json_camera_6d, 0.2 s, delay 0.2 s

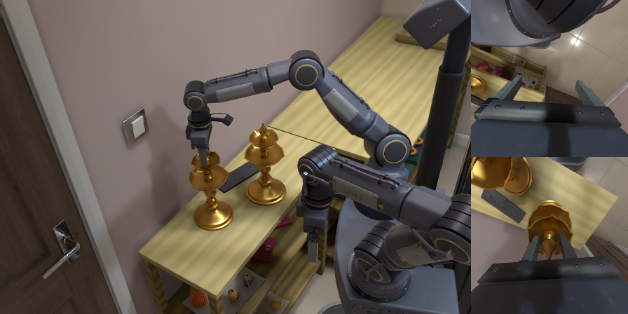R -94 0 1495, 8 78 63, -11 63 -77, 40. L 190 190 1132, 7 78 62, -24 62 -74, 110. Base. Camera 1970, -7 -78 -62
{"right": {"position": [-0.094, 0.000, 1.495], "rotation": [0.991, 0.007, -0.133, -0.108, 0.630, -0.769], "gripper": 0.040}, "left": {"position": [0.190, 0.190, 1.132], "rotation": [0.967, 0.097, -0.237, -0.245, 0.621, -0.745], "gripper": 0.110}, "base": [0.000, 0.000, 0.000]}

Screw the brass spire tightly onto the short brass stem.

{"right": {"position": [-0.095, 0.000, 1.494], "rotation": [0.723, -0.474, 0.502, 0.686, 0.413, -0.599], "gripper": 0.040}, "left": {"position": [0.190, 0.190, 1.132], "rotation": [0.967, 0.098, -0.236, -0.245, 0.620, -0.745], "gripper": 0.110}, "base": [0.000, 0.000, 0.000]}
